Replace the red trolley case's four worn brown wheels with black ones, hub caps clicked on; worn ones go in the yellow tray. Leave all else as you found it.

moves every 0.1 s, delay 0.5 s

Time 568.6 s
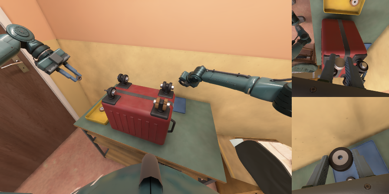C541 R566592399499571571581542459048e604540296 L418562356557582506531471591021e382539281 E502541

R455473476493510516500
R453477476493510516500e485488507
R452480476492510517500e484488507
R451482476492510516500
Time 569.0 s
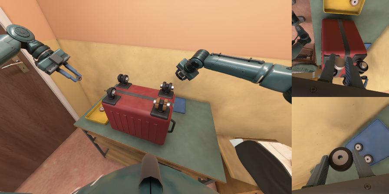C541 R550574389492576565558556441048e603533296 L418562356557582506531471591021e382540281 E502541

R449484476492510516500
R448487476491510515500
R447490477491510515500
R447492478491509515500e473496510
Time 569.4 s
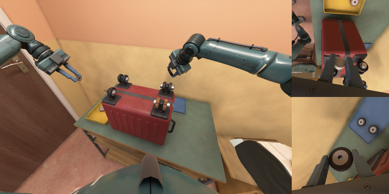C541 R531563379484579559535560428048e597528299 L418562356557582506531471591021e382539281 E502541

R446495478490508515500e472497509
R446496479490508514500
R446498480490508513500
R445500480490508513500
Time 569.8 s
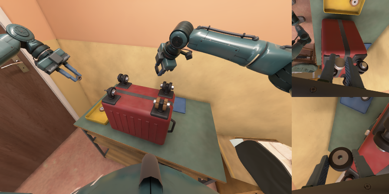C541 R512558370475582552513556419048e587526303 L418562356557582506531471591021e382539281 E502541

R445503481490507512500
R445506481490507512500e463504505
R446509482490507511500e463505503
R448514484490506510500e463511502
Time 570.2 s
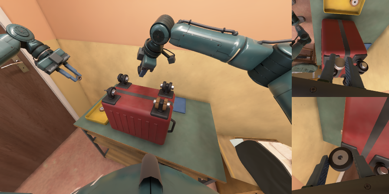C541 R490556361465582545492545411048e574525307 L418561356557582506531471591021e382539281 E502541

R452519486490506509500e467515500
R464525490493504507500e476516500
R478527494497502504500
R491519498
